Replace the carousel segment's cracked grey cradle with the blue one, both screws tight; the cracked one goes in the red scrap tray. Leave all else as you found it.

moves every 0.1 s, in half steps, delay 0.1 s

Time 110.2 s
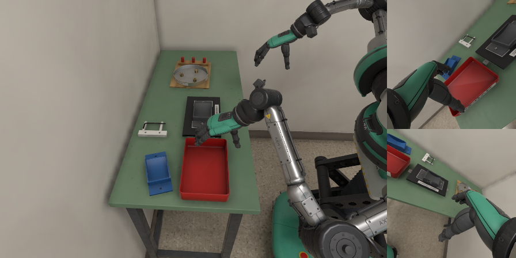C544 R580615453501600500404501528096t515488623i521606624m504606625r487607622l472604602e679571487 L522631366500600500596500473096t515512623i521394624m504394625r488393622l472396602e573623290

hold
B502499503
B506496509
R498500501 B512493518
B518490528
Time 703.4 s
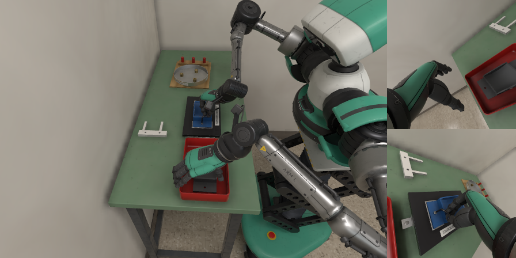C544 R516656428498599512435490575000t516538624i523554626m507553624r490543556l478542551e553579480 L507631335500600500600500493096t515510624i521398625m504396625r488396621l472398604e588603272

R500494500
hold
hold
hold
R500484500
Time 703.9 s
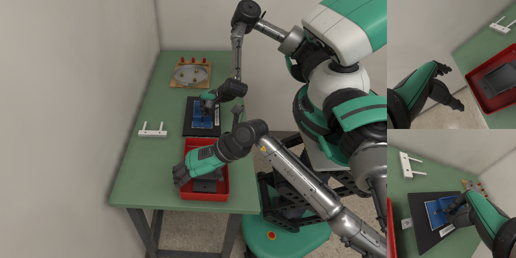C544 R516655428498599512435490575000t516538624i523554626m507553624r490543556l478542551e553579480 L507631335500600500600500493096t515510624i521398625m504396625r488396621l472398604e588603272

R499470503500504500500e509480500
R495464513500518500500t501516494e510476497
R488470526500534500500e508474489
R479482539500552500500e505476482
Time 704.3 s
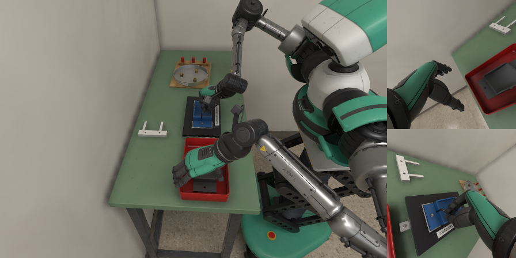C544 R515650429498599512439489579000t516538624i523554626m507553624r490543556l478542551e555576480 L507631335500600500600500493096t515510624i521398625m504396625r488396621l472398604e588603272

R472490552502568499500e501478475
R472498556501572497500e495498485
R472504552500568500500e488518493
R480520541500554500500e487524495
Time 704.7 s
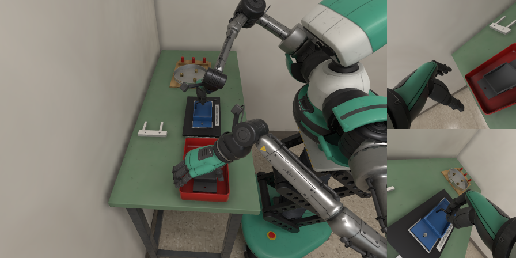C544 R510647439504599512481489598000t516538624i523553626m507553624r490543556l478542551e555572476 L507631335500600500600500493096t515510624i521398625m504396625r488396621l472398604e588603272

R487532528500536500500e487526495
R494532514500518500500
R497524504
R500512500
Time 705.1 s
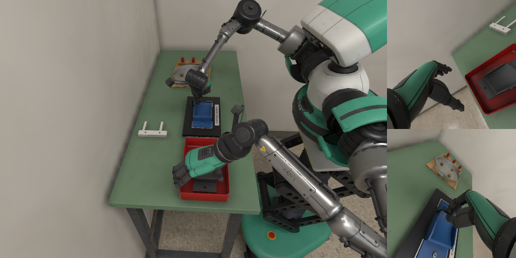C544 R507653446507599510510490599000t516538624i523553626m507553624r490543556l478542551e552578476 L507632335500600500600500493096t515510624i521398625m504396625r488396621l472398604e588603272

hold
Rt500516494i499492497
hold
hold
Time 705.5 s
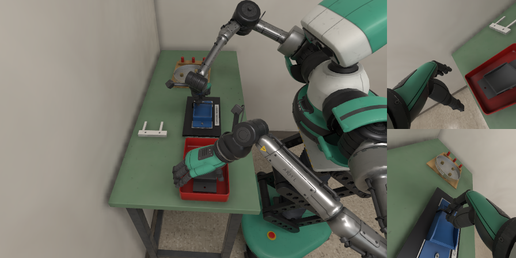C544 R507655446507599510510489599000t516538624i523553626m507553624r490543556l478542551e552578475 L507631335500600500600500493096t515510624i521398625m504396625r488396621l472398604e588603272

hold
hold
R501504502
R500508504
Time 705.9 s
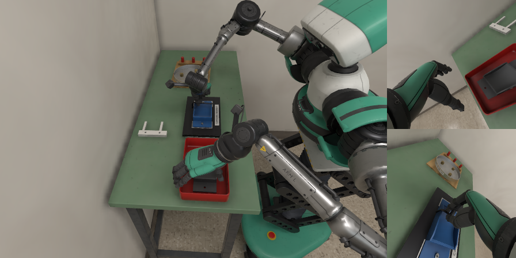C544 R507655446507599510510489599000t515538624i524553626m507553625r490543556l478542551e552578475 L507631335500600500600500493096t515510624i521398625m504396625r488396621l472398604e588603272

R501514506
R501516506
R502512504
R501506502
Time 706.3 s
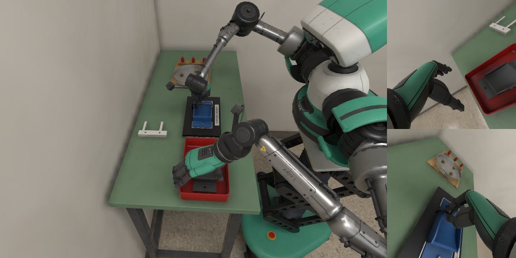C544 R507658447507599510510489599000t515538624i524553626m507553625r490543556l478542551e552580476 L507631335500600500600500493096t515510624i521398625m504396625r488396621l472398604e588603272

hold
R501502502
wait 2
Rt501512496i498495498m499495497
Rt500504499i499498499m500498499
Rt500499500i500501500m500501500
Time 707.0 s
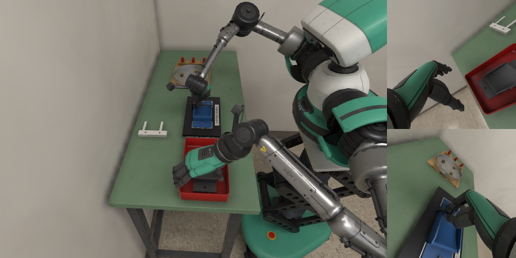C544 R507658447507599510510489599000t515538624i524553626m507553624r490543556l478542551e552580476 L507631335500600500600500493096t515510624i521398625m504396625r488396621l472398604e588603272

Rt500499500m500501500
Rt500498500i500502500m500502500
Rt500498500i500503500m500503500
Rt500494500i500507500m500507500r500499501l500499501
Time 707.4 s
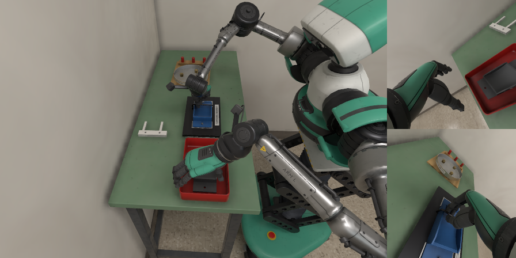C544 R507658447507599510510489599004t515536624i524555626m507555625r490543556l478542551e551580476 L507631335500600500600500493096t515510624i521398625m504396625r488396621l472398604e588603272

Rt500493500i500509500m500509501r500500503
Rt500495500r500499504l501498505
Rr500499503l501499504
Rr500497504l501498504
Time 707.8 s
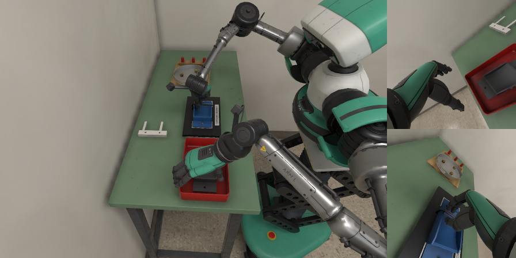C544 R507658447507599510510489599019t515530624i524563625m507563625r490543559l478540553e551580476 L507631335500600500600500493096t515510624i521398625m504396625r488396621l472398604e588603272

Rr500498504l501500504
Rr500499505
hold
Rl500500502
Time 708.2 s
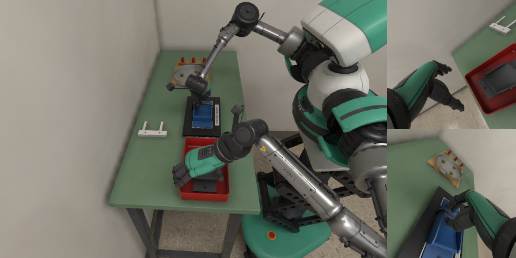C544 R507658447507599510510489599020t515529624i524564626m507564625r490540564l479539558e551580476 L507631335500600500600500493096t515510624i521398625m504396625r488396621l472398604e588603272

Rr500500501
hold
R500498500
R500480500500498500500
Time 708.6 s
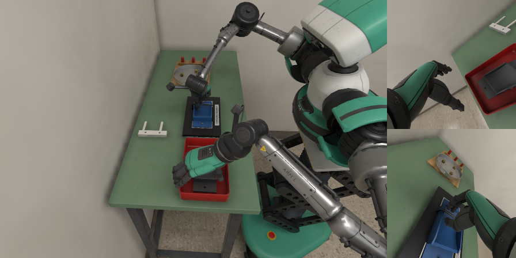C544 R507658447507599510510489599020t515529624i524564626m507564625r490540566l479539560e551580476 L507631335500600500600500493096t515510624i521398625m504396625r488396621l472398604e588603272

R502458499498492501500
R503452501494472501500
R504458503487448500500e536466547
R504474503479424499500e549474569
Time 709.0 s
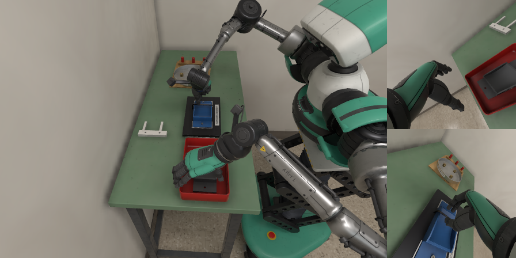C544 R507652447506599508501492600020t515529624i524564626m507564625r490540566l479539560e554576479 L506631335500600500600500493096t515510624i521398625m504396625r488396621l472398604e588603272

R502488504476408496500e557492586
R502498504477402489500e560512591
R500496500478400486500
R499498498481400483500e549526565
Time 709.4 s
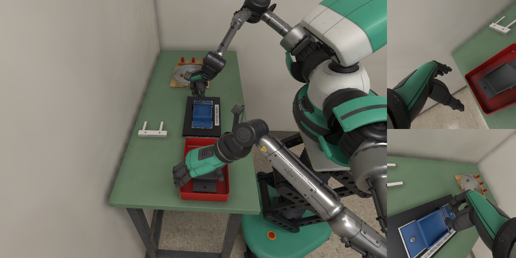C544 R508648447510599496441509580020t515529624i524564626m507564625r490540566l479539560e566574496 L507631335500600500600500493096t515510624i521398625m504396625r488396621l472398604e588603272

R499498498485400478500
R497498499490400476500
R498500496494400474500e505522515
R497500495499402474500
